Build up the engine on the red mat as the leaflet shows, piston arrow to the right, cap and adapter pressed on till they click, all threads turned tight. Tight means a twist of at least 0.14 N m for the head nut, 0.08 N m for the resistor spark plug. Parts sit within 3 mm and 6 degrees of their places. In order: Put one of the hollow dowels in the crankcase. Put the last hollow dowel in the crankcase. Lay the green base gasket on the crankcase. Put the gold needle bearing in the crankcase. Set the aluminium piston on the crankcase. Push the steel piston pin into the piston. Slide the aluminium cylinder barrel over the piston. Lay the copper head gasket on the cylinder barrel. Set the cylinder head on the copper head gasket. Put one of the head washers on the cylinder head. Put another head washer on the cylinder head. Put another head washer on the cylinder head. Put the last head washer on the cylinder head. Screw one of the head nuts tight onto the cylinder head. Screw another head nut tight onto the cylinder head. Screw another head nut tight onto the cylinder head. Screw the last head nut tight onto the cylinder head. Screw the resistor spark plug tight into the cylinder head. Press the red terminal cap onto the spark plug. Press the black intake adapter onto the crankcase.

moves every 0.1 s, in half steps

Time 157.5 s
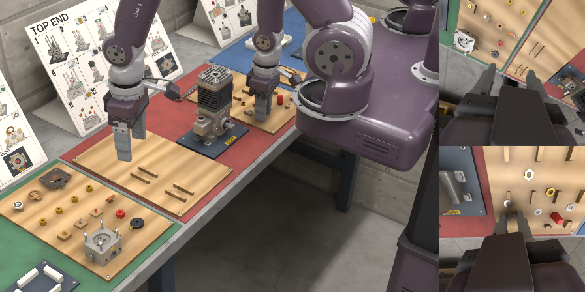C536 R530725585501600500544500590025e538598580 L455688499499600500526500596068e489570490

R502508499
hold
hold
R503498501500498500484
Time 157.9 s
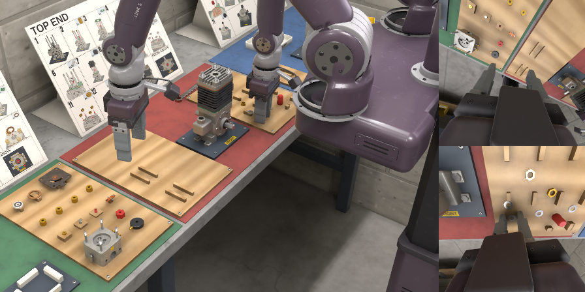C536 R530726585500600500544500590025e538599580 L455688499499600500526500596068e489570489

hold
hold
hold
hold
R502500499
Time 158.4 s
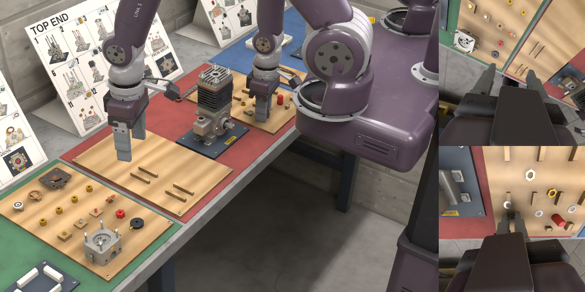C536 R530726585500600500543500590015e538599580 L455688499499600500526500596068e489570489

hold
hold
R502498499500500500494
hold
hold
R503500501
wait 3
R503484501
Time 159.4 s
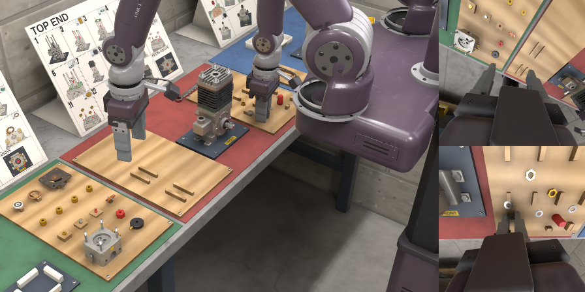C536 R530726585500600500543500590015e538599580 L455688499499600500526500596068e489570489

R502466499
R495436496e518442487
R489412493e527422476
R474396485
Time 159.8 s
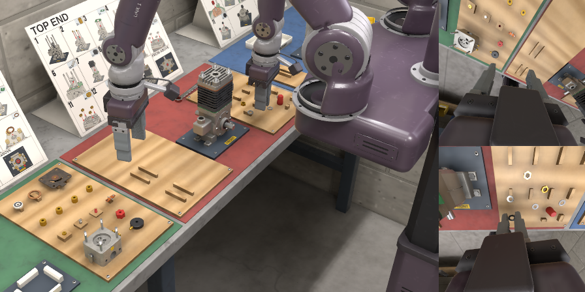C536 R529713584500600500543500590015e542587577 L455688499500600500526500596068e489570489

R460388478
R454386475
R449388475
R447390474
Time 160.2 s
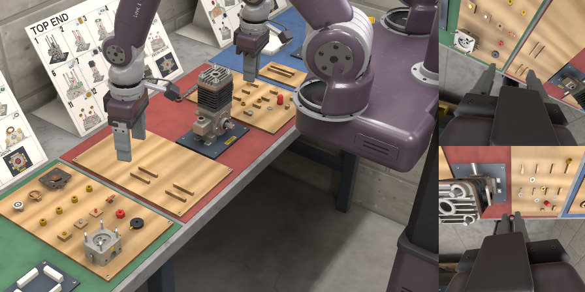C536 R519690579500600500543500590015e548569569 L455688499500600500526500596068e489570490

R442394470
R427416462
R413442455
R411472454
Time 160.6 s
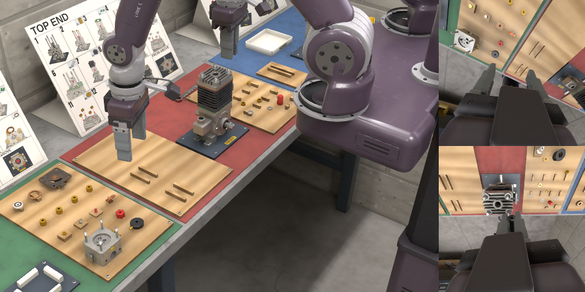C536 R504672571501600500543499590015e548562561 L455688499499600500526500596068e489570490

R419496461
R445520473 L503498501
R473536486
R492534495
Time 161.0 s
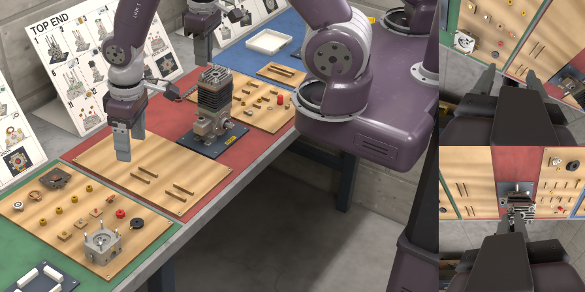C536 R491675565501600500543499590015e540569558 L455688499500600500526500596068e489570490

R502524499
R503512501
hold
hold
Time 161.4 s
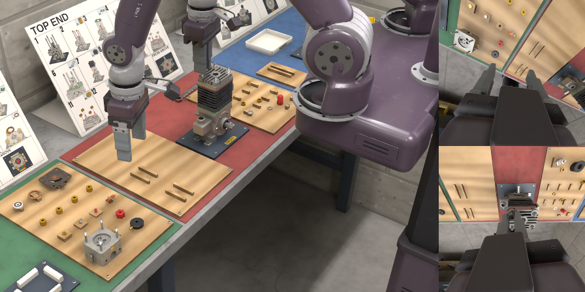C536 R490679565501600500543500590015e539572558 L455688499499600500526500596068e489570490

hold
R503506501
R504512500
R504516500
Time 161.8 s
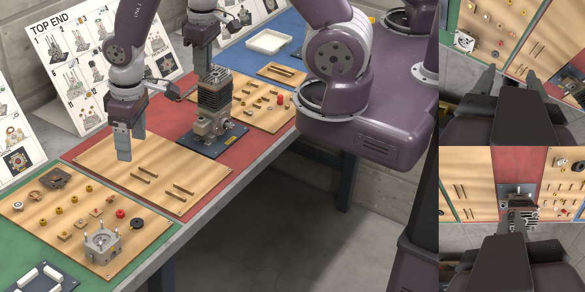C536 R490680565501600500543500590015e539573558 L455688499499600500526500596068e489570490

R503516501
hold
hold
hold
hold
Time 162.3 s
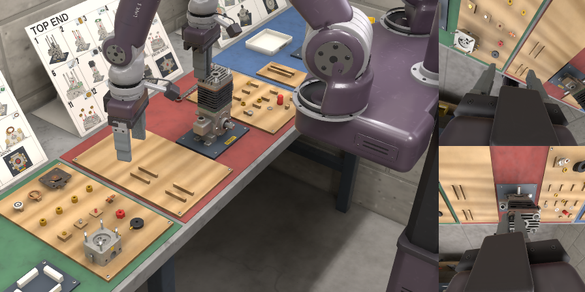C536 R490682565501600500543500590015e538574558 L455688499499600500526500596068e489570490

hold
R503500501500500500510
R503500501500500500507
hold
hold
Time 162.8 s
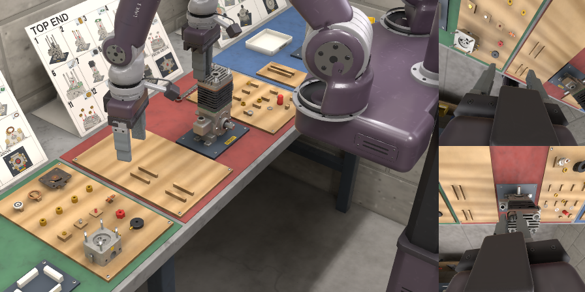C536 R490683565501600500543500590022e538574558 L455688499500600500526500596068e489570490

hold
hold
R503488501
R503472501
R513460506500502500500
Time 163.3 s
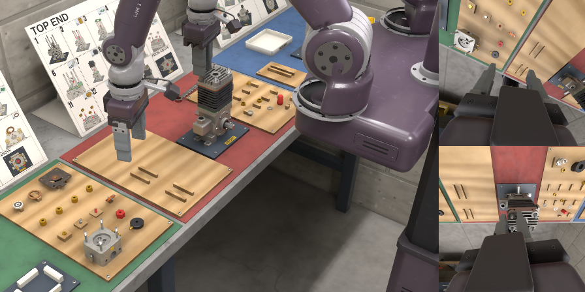C536 R491679565501600500543500590022e539572558 L455688499500600500526500596068e489570490

R530458519500506500500
R557468540500510500503
R586486560500512500500
R603512572500514500500
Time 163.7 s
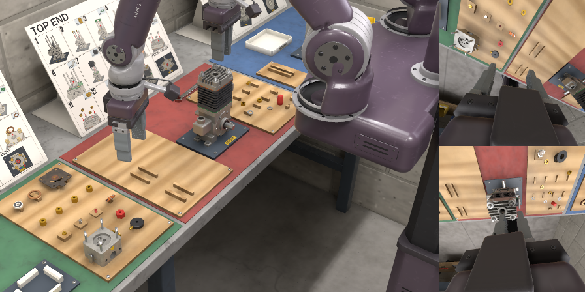C536 R504674575500600500550500587025e547564562 L455688499500600500526500596068e489570490

R607536575500518500500
R599562568502520499500
R584588556502518499500
R572606547501518497500
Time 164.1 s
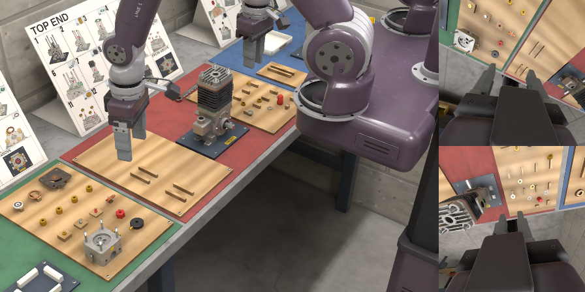C536 R524689588500600499562501579025e551567574 L455688499499600500526500596068e489570489

R564614543502518499500
R556616538503516501500
R553612533503516501500
R541592524500512500500
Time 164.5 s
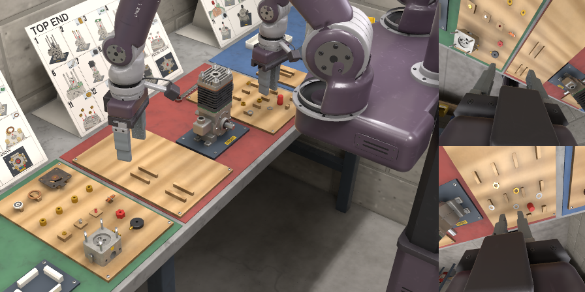C536 R535714596501600499571500571025e548586586 L455688499499600500526500596068e489570489

R522564512
R508536505
R504514500503500501500
hold
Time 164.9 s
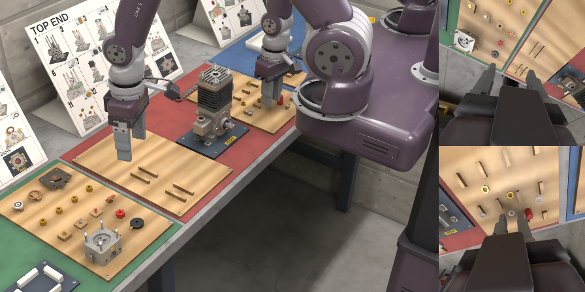C536 R536721597501600500572500570025e547594590 L455688499499600500526500596068e489570489

hold
hold
R500514500
R500528500
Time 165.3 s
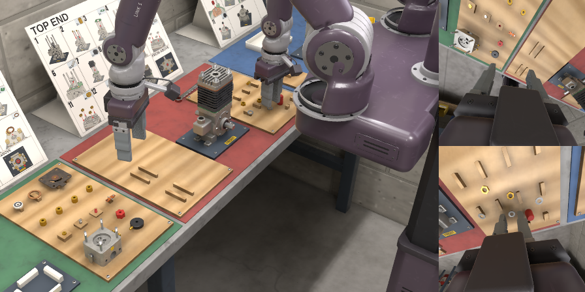C536 R536723597501600500572500570025e546596590 L455688499499600500526500596068e489570490

R502526499
R502516499
hold
R504500500
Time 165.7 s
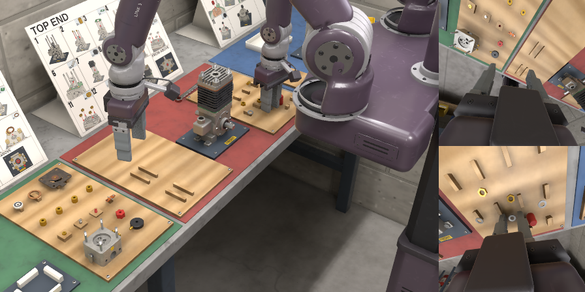C536 R536726597501600500572500570025e546600590 L455688499499600500526500596068e489570490

hold
R502500499500500500484
hold
hold
hold
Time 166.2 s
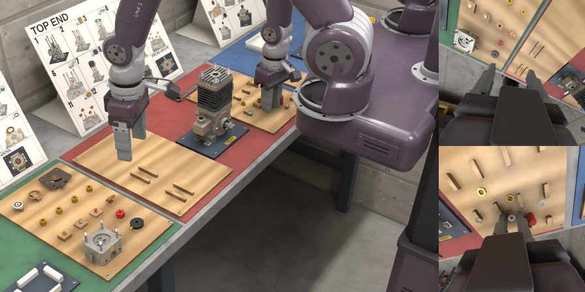C536 R536726597501600500572500570020e546600590 L455688499499600500526500596068e489570490

hold
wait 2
R502500499500500500494
hold
hold
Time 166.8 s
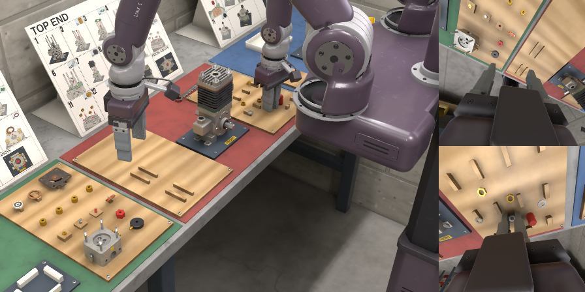C536 R536726597501600500572500570014e546600590 L455688499499600500526500596068e489570490

R502482499
R499462498
R485438491
R469418479
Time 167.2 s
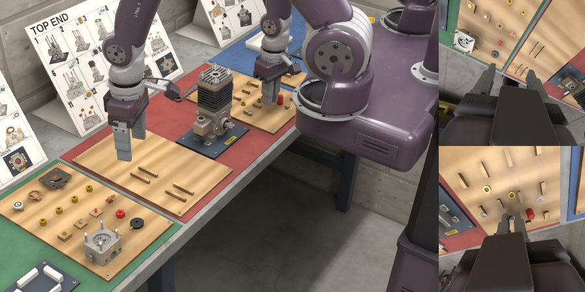C536 R535719597500600500572500570014e546592588 L455688499500600500526500596068e489570489

R453402470
R440394464
R435390460
R434390461
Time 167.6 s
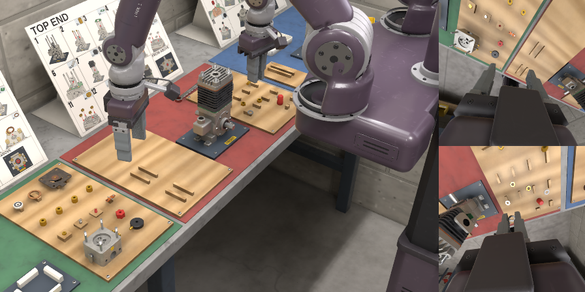C536 R523696589500600501572499570014e547575577 L455688499500600500526500596068e489570490

R434392461
R434398461
R429424457
R426454456498500501500
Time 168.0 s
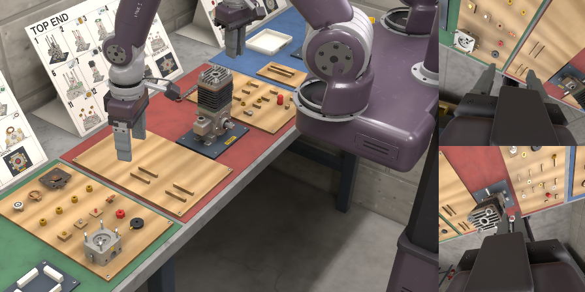C536 R508676581501600500572499570014e549564567 L455688499499600500526500596068e489570490

R439486465
R460510478
R482522490
R496522498
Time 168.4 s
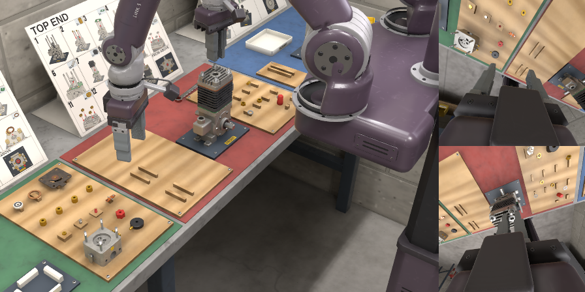C536 R498677575501600500572499570014e544568564 L455688499500600500526500596068e489570490

R503514501
R504504500
hold
hold
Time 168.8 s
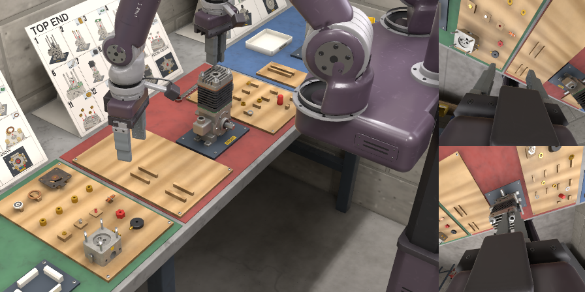C536 R498679575500600500572500570014e543569564 L455688499499600500526500596068e489570489

R503504501
R501512502
R501516502
R503516501
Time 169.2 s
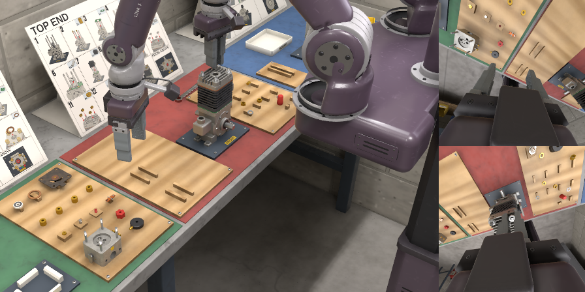C536 R498681575500600500572500570014e542571564 L455688499499600500526500596068e489570489

R503510501
R503502501
hold
hold
R503498501500500500510
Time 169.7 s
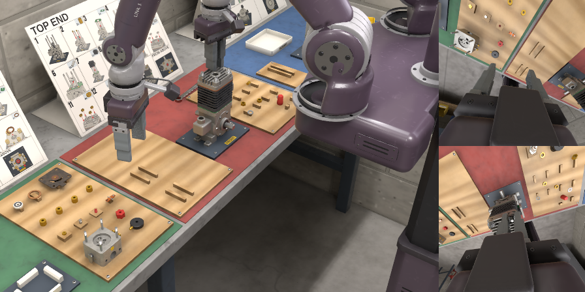C536 R498682576500600500572500570014e541571564 L455688499499600500526500596068e489570489

R503498501500500500508
hold
hold
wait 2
R503490501
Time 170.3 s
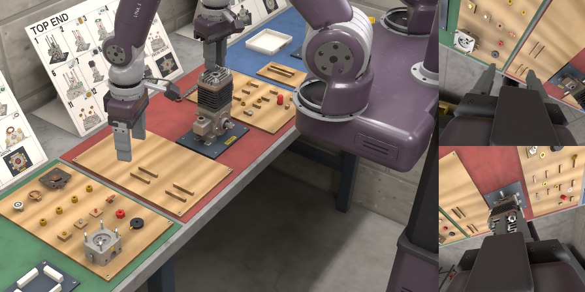C536 R498682576500600500572500570022e541572564 L455688499500600500526500596068e489570490

R504476500
R513470506
R529476520500502500500
R549494538500506500503
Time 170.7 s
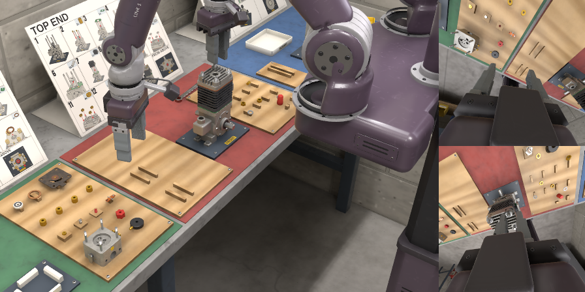C536 R500678577500600500572500569022e545567565 L455688499500600500526500596068e489570489

R572518556500508500500
R586542567500508500500
R590564569500508500500
R589574567502508499500
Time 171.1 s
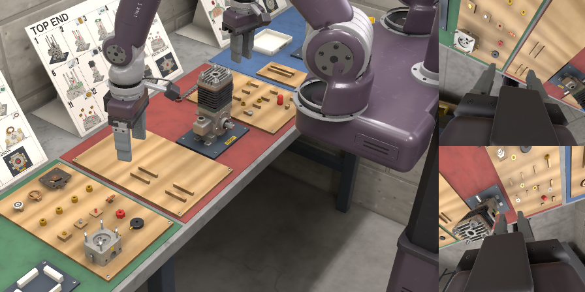C536 R517686591500600499576501565025e549569575 L455688499500600500526500596068e489570489

R589576567502510499500
R588576566502510499500
R588578566502510499500
R579580559502508499500
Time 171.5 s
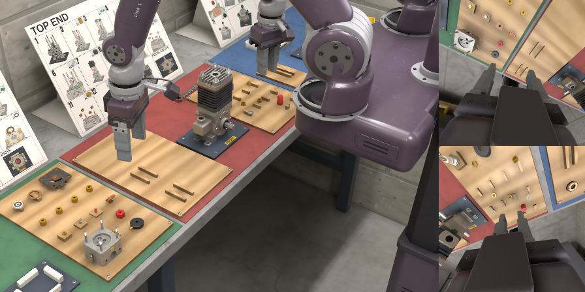C536 R535703605500600499581500559025e553579590 L455688499499600500526500596068e489570489

R562586547503506501500
R540578527503504501500
R518558510
R506532501502502499500
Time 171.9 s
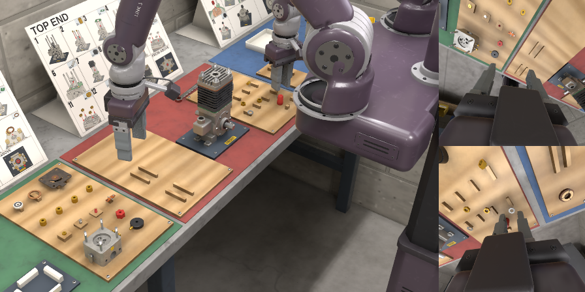C536 R544719612500600499582500557025e555593600 L455688499499600500526500596068e489570489

R502512499
hold
hold
R502514499
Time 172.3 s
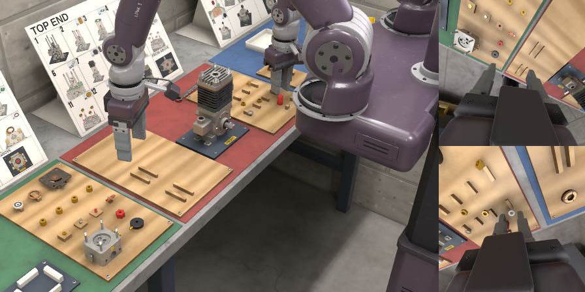C536 R544721612501600500583500556025e555595600 L455688499499600500526500596068e489570489

R502528499
R502526499
R500516500
R502508499
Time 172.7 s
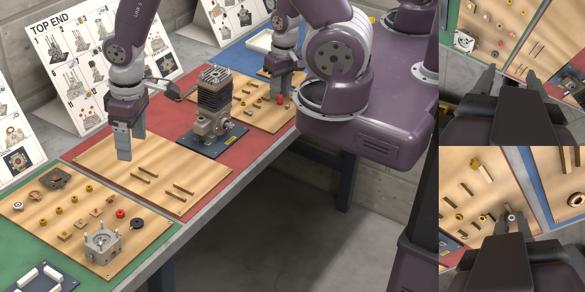C536 R544726612501600500583500556025e554600601 L455688499499600500526500596068e489570490

R502500499501500502500
R502500499
R502500499500500500483
hold
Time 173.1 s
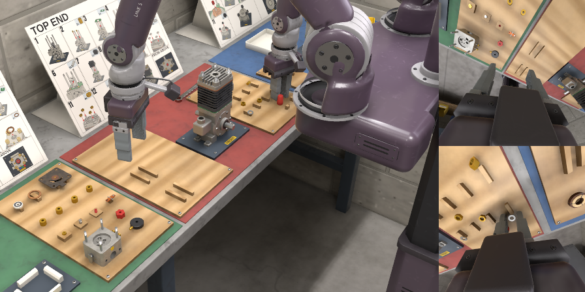C536 R544726612500600500583500556015e554600601 L455688499499600500526500596068e489570489

hold
hold
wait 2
R502482499
R500462496
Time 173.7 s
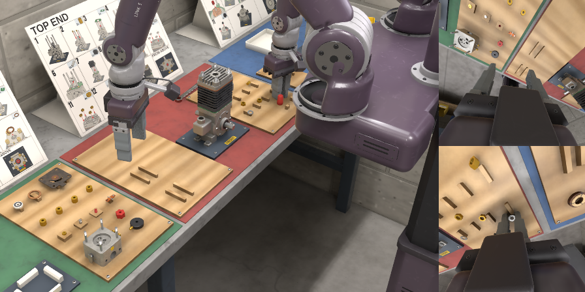C536 R544725612500600500583500556014e554599600 L455688499499600500526500596068e489570489

R487442482
R471428464
R454416444
R441408428
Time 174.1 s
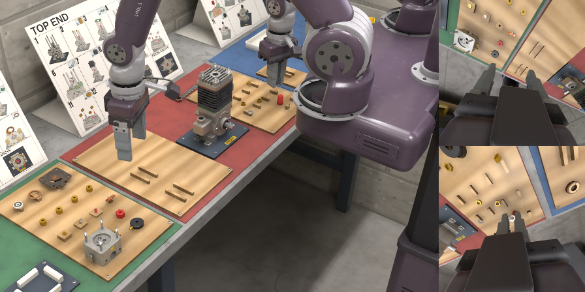C536 R538710605500600501583499556015e552585592 L455688499499600500526500596068e489570490

R436404422497498499500
R435402421
R436402422
R435404421498498501500
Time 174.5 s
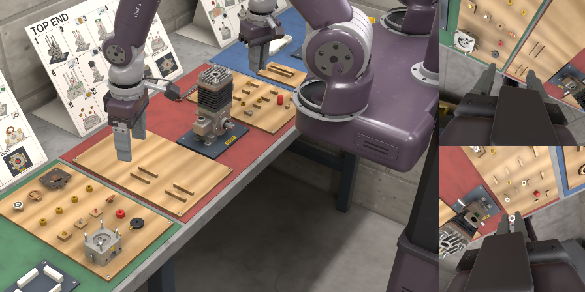C536 R524689588500600501582499557015e551569575 L455688499500600500526500596068e489570490

R431414415
R425428410
R422454407
R424478411
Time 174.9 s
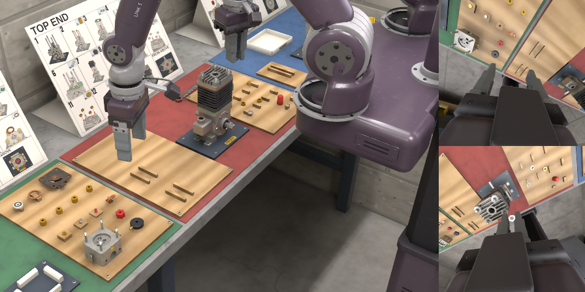C536 R508674570500600501582499557015e549562560 L455688499499600500526500596068e489570490

R443500430
R463514455
R485522479
R497522495
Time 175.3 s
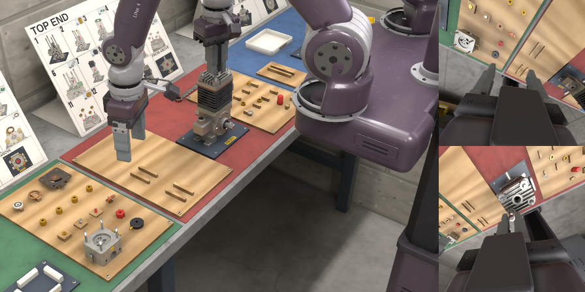C536 R499677559501600501582499557014e544566555 L455688499500600500526500596068e489570490

R503514501498498501500
hold
hold
hold
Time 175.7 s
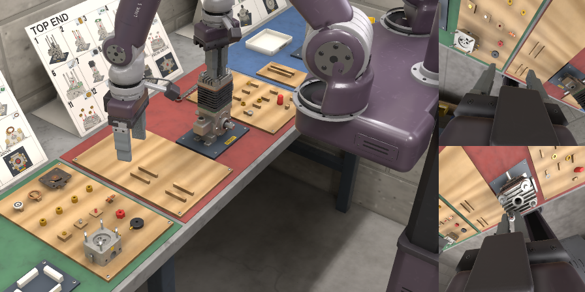C536 R499679559500600500581500558014e543567555 L455688499499600500526500596068e489570490

R502506499
R503512501
R503516501
R503516501501500502504
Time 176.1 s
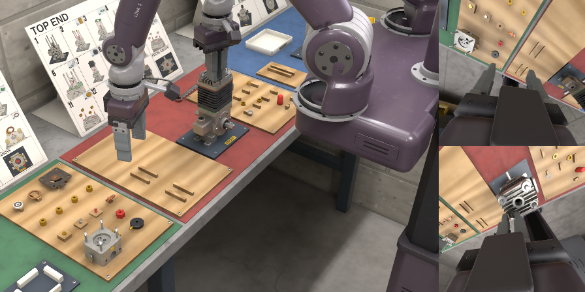C536 R498680559501600500581500558014e542569555 L455688499499600500526500596068e489570490

hold
hold
hold
R503510501
